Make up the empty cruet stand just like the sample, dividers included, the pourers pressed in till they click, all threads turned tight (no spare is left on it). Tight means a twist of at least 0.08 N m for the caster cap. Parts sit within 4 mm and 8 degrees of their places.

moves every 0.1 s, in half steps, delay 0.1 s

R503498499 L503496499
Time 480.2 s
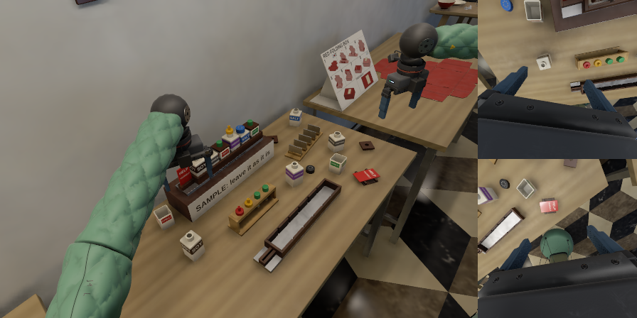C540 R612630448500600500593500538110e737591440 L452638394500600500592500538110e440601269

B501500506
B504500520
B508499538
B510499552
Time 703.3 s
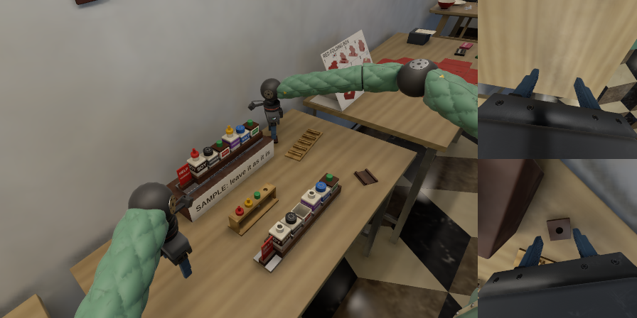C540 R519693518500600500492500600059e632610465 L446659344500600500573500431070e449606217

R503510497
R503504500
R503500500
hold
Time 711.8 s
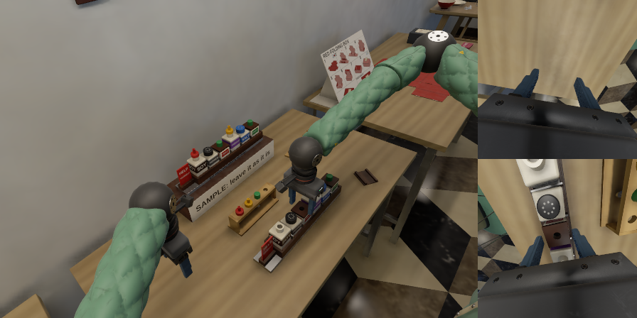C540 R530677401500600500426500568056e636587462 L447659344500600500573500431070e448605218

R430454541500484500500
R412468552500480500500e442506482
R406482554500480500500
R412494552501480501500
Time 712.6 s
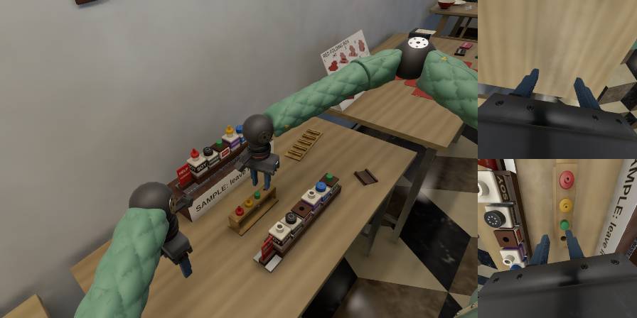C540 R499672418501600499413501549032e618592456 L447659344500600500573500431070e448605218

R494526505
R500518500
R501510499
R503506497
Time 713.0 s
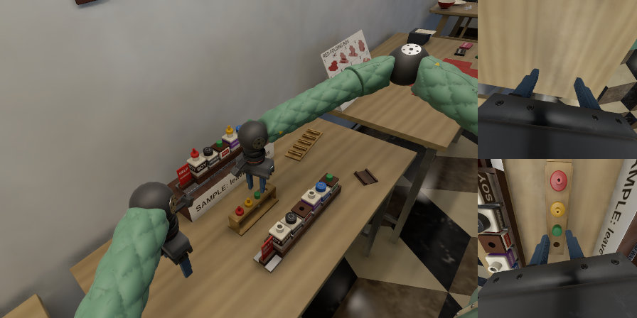C540 R498678419500600500412500548032e616595456 L447659344500600500573500431070e448605218

hold
R503500500
hold
hold
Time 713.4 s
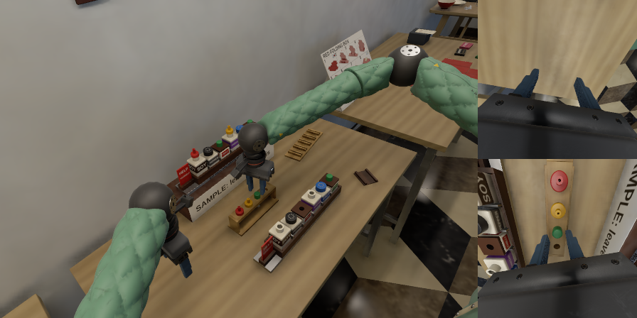C540 R498679419500600500412500548032e616595456 L447659344500600500573500431070e448605218

hold
R501510499
R501526499
R501530499
R503522500501500501483
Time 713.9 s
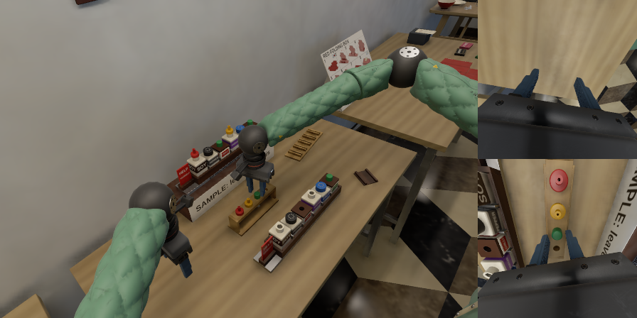C540 R497683419500600500412500548032e615598456 L447659344500600500573500431070e448605218

hold
R504500499
hold
hold
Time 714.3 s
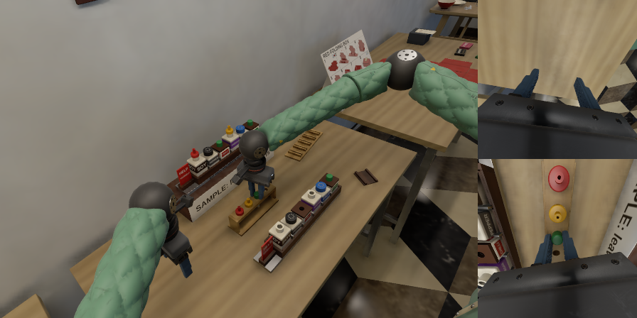C540 R497685419500600500412499548020e615598457 L447659344500600500573500431070e448605218

R503498500500500500493
R503498500500500500504
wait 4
R503480500
R503464500
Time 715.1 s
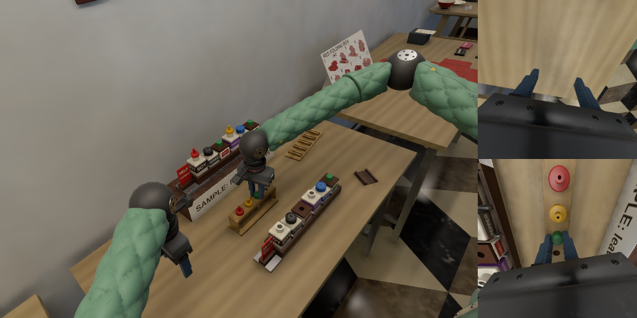C540 R498684419500600500412500548020e615598457 L447659344500600500573500431070e448605218

R501450499
R503444497
R501440499e493478493
R504438499e492474491
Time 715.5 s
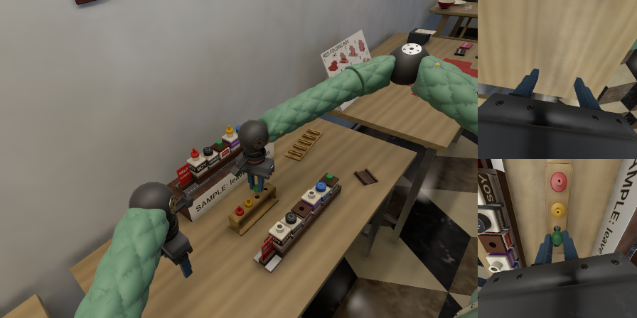C540 R498673419500600500412499548020e617592456 L447659344500600500573500431070e448605218

R515438492499498499500
R531436483500494500500
R560444468500488500500
R583452455500482500500
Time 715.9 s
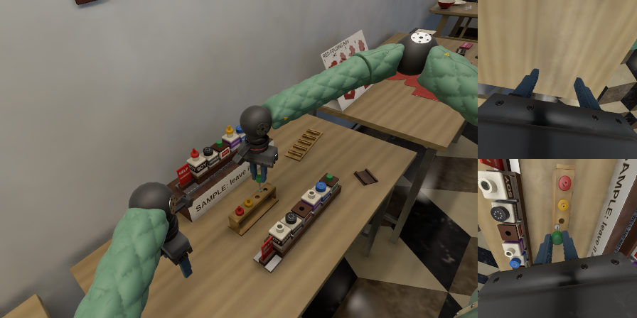C540 R504661416500600501410500544020e623585457 L447659344500600500573500431070e448605218

R597468446500478500500
R600482443500478500500
R592498447499480499500
R579512456499484499500e535506512
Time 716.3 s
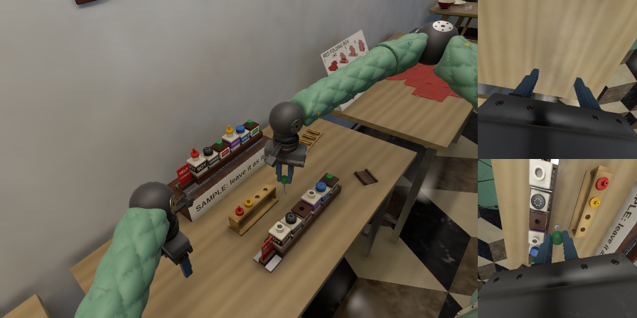C540 R523656405499600501404499529020e636582460 L447659344500600500573500431070e448605218

R556526469499488499500e518512508
R537532481500492500500
R518528490
R507520496
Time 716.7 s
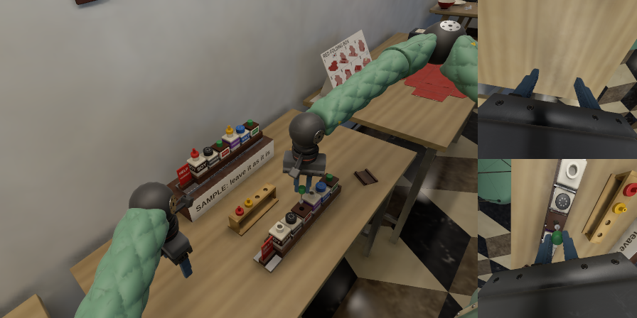C540 R532663400500600501403499523020e639583462 L447659344500600500573500431070e448606218

R504514499
R503510500
R503504500
hold
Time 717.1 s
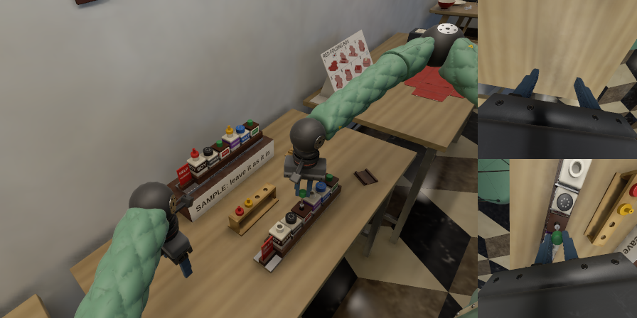C540 R532666400500600501403500524020e639585462 L447659344500600500573500431070e448606218

hold
R501498499
R503502500
R503504500
R503506500
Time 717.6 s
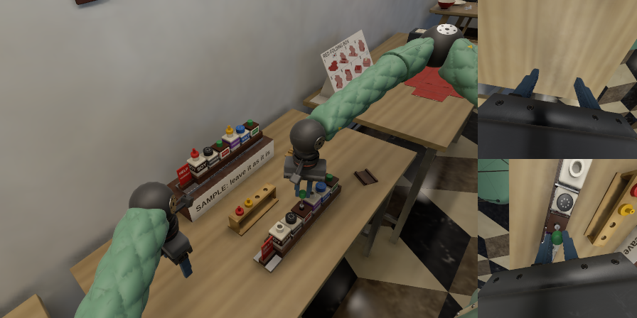C540 R532666400500600501403499524020e639585462 L447659344500600500573500431070e448606218

R503508500
R504508499
R503508497
R501508499
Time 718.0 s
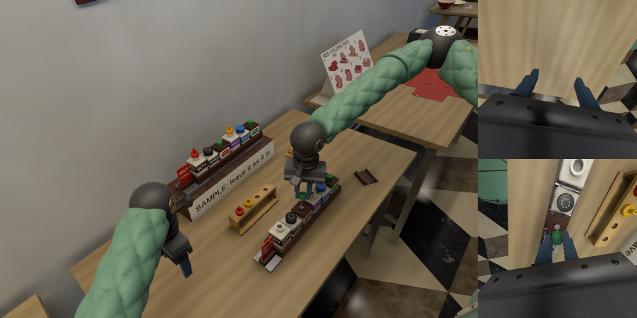C540 R532669400500600501403499523020e639586462 L447659344500600500573500431070e448606218

R503508500
R503508500
R503508500
R503508500
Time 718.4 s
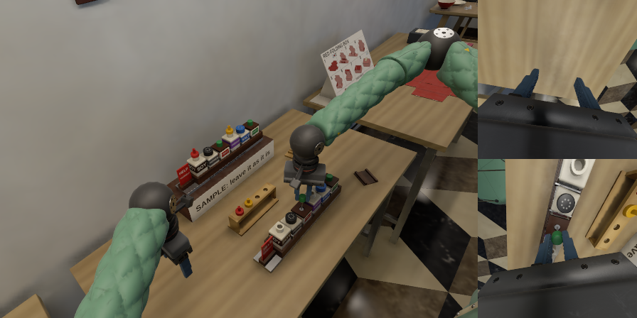C540 R532671400500600501403499523020e638588463 L447659344500600500573500431070e448606218

R504508499
R503508497
R501508499
R503508500
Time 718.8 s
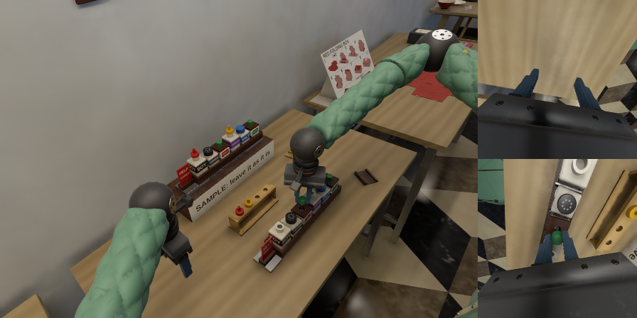C540 R532673400500600501403500524020e638589463 L447659344500600500573500431070e448606218

R503508500
R503508500
R501508499
R501508499
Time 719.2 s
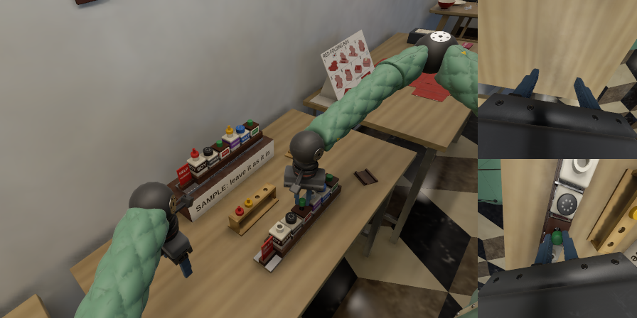C540 R532676400500600501403499524020e637590463 L447659344500600500573500431070e448606218

R501508499
R503510500
R503508500
R503508500
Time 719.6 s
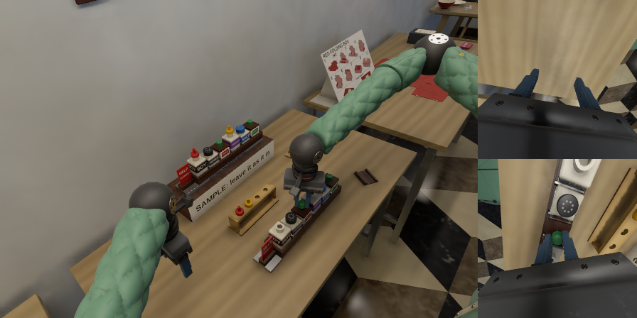C540 R532678400500600501403500524020e637592463 L447659344500600500573500431070e448606218

R503508500
R503508500
R501506499
R503504497
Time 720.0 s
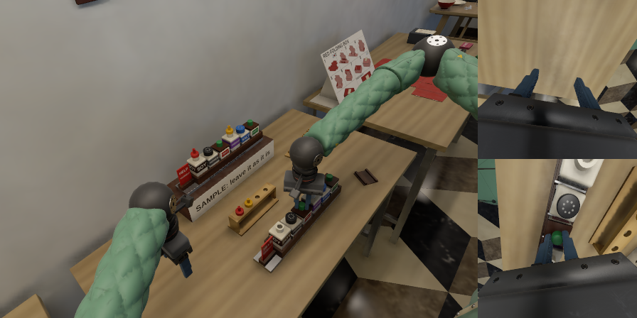C540 R532680400500600501403499524020e636593464 L447659344500600500573500431070e448606218

R504502499500500500510
R503500500500500500509
hold
hold
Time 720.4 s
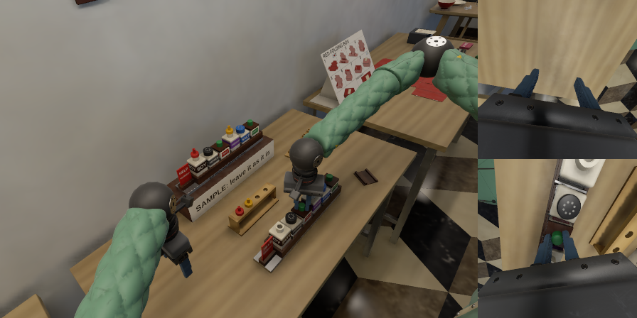C540 R532681400500600501403500523029e636593464 L447659344500600500573500431070e448605218

hold
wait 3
R503478500
R500460500e495480494
R489444502
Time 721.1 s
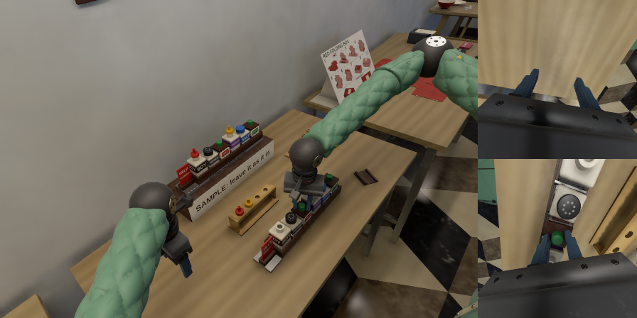C540 R532677400500600501403500524029e637591463 L447659344500600500573500431070e448605218

R470440508
R435448517
R404460527
R386476532
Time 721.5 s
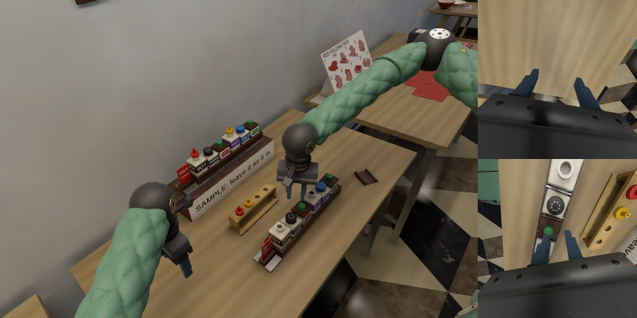C540 R522668403500600501403500523029e629587460 L447659344500600500573500431070e448605218

R382490533
R391504530500498500500
R408516526
R435528518
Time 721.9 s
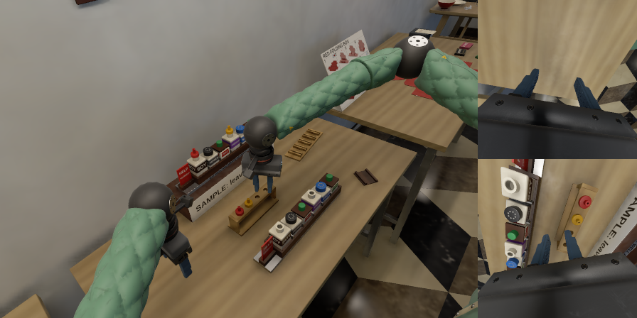C540 R497667409501600500403501523029e612591454 L447659344500600500573500431070e448605218

R464534511
R486530505e474524491
R496522501e481518493
R503512500e486518496
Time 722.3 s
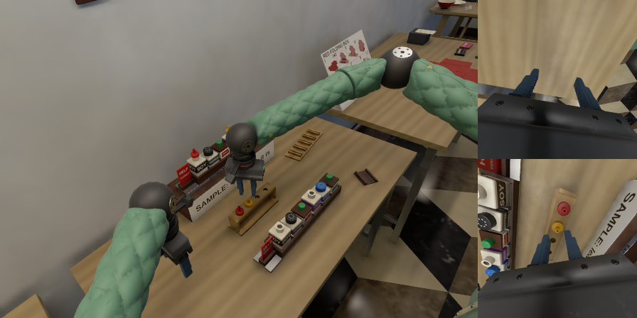C540 R490674411501600500403501523029e608594452 L447659344500600500573500431070e448605218

R503510500e489516497
R503504500
hold
hold
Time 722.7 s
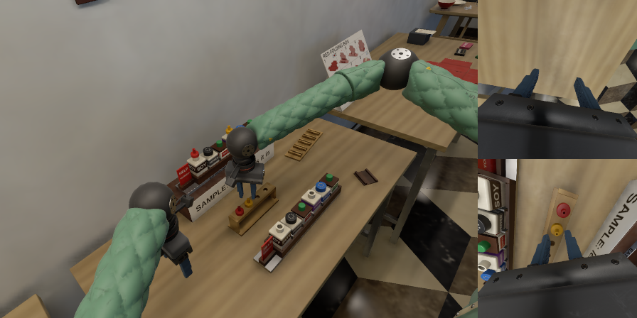C540 R490676411500600500403500523029e607595452 L447659344500600500573500431070e448605218

R504512499
R504528499499502501500
R503532500
R503522500500500500471
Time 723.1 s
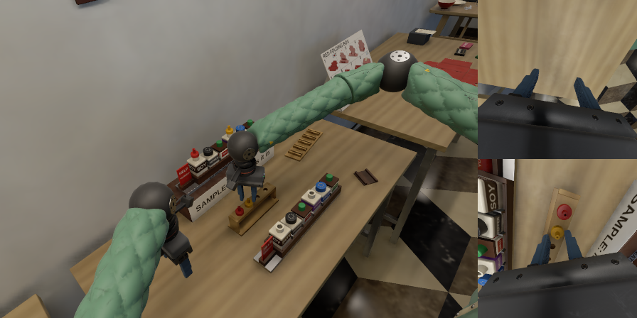C540 R490681411500600500403500523029e607598452 L447659344500600500573500431070e448605218

hold
R501500499
hold
hold
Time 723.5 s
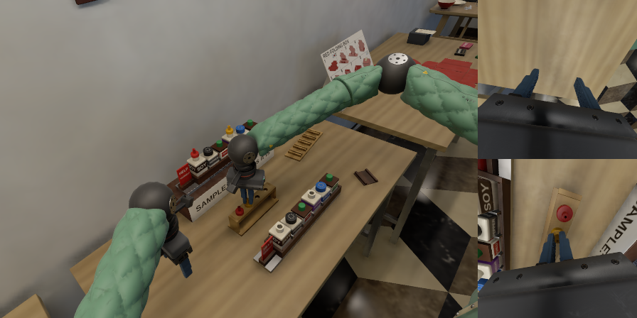C540 R490682411500600500403500523009e607599452 L447659344500600500573500431070e448605218

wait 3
R504480499
R504462499
R510442499
R523430498
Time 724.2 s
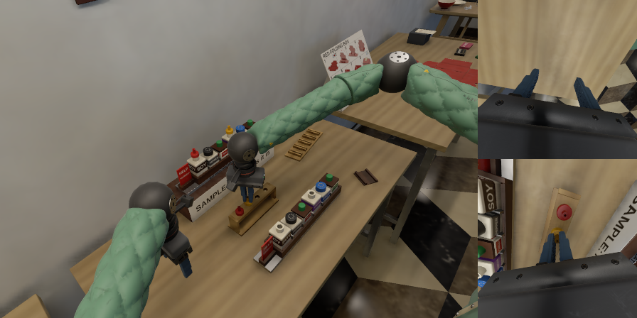C540 R490678411500600500403500523009e608595452 L447659344500600500573500431070e448605218

R554424497
R587428498
R612440499
R621456497
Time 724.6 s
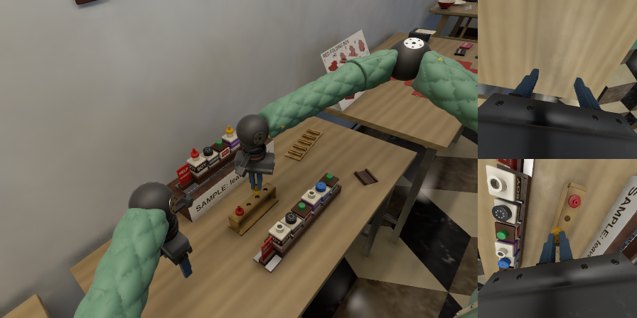C540 R503663411499600500403499523009e623587457 L447659344500600500573500431070e448605218

R626472495
R625486496e595490525
R615500497
R601510496
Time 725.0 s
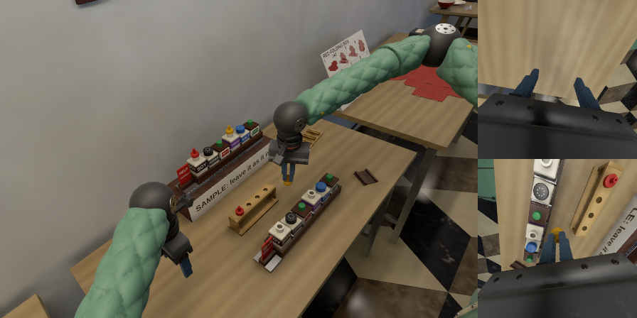C540 R528658411499600500403499523009e645583463 L447659344500600500573500431070e448605218

R570526497
R544534498
R520532498
R507522499
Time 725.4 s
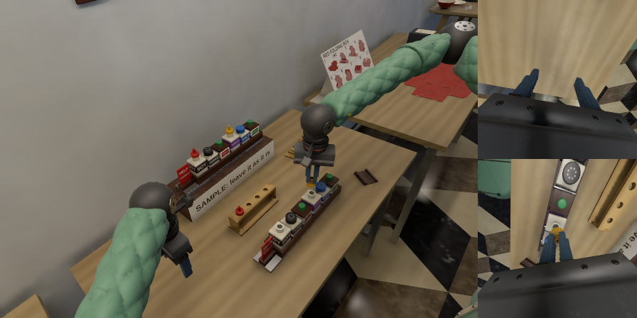C540 R541664410500600500403500523009e653587465 L447659344500600500573500431070e448605218

R503514500
R503508500
R503504500
hold
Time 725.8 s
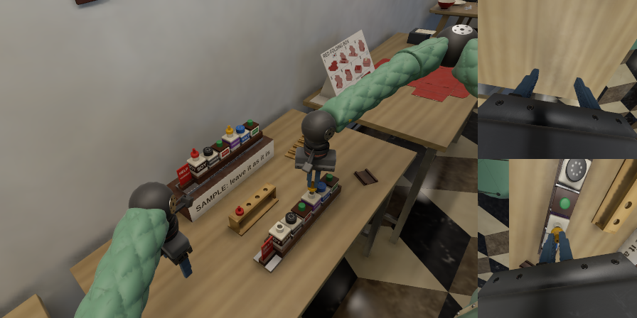C540 R541667410500600500403500523009e652588466 L447659344500600500573500431070e448605218

hold
hold
R503500497
R501502499
R501506499
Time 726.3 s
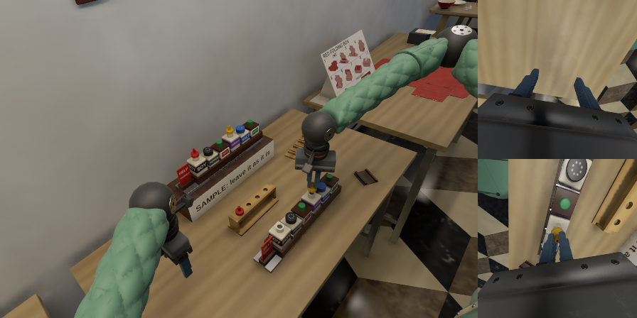C540 R541668410500600500403500523009e652588466 L447659344500600500573500431070e448605218

R501508499
R501508499
R503508500
R503508500
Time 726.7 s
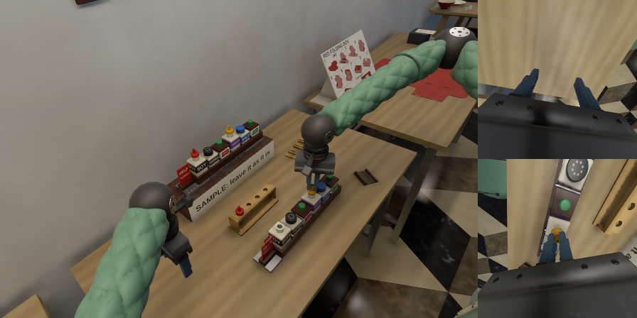C540 R541670410500600500403500523009e652590466 L447659344500600500573500431070e448605218

R503508500
R503506500
hold
R503498500
hold
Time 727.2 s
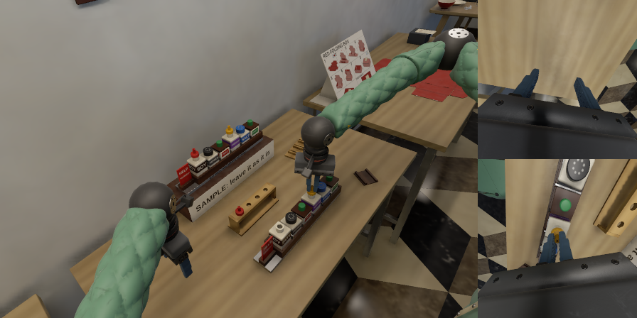C540 R541671410500600500403500523009e651590466 L447659344500600500573500431070e448605218

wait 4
R501508499
R503516497
R503524497
R503532500
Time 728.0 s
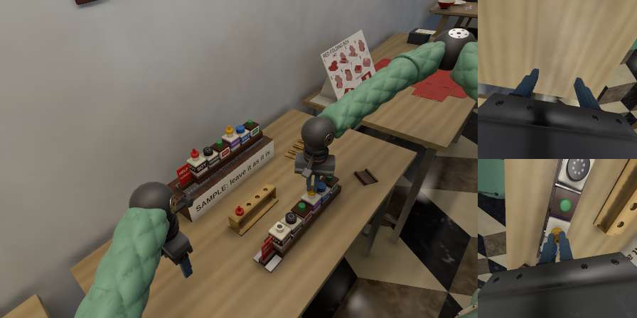C540 R541672410500600500403500523009e651591466 L447659344500600500573500431070e448605218

R503532500
R503532500
hold
hold
R503524500
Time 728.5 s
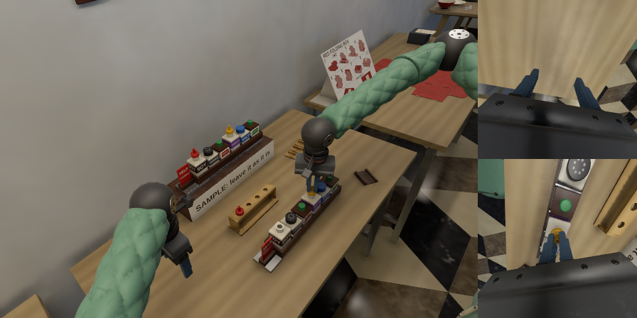C540 R541672410500600500403500523009e651591466 L447659344500600500573500431070e448605218

R503516500
R503508500
R503502500
R503500497
R503500497
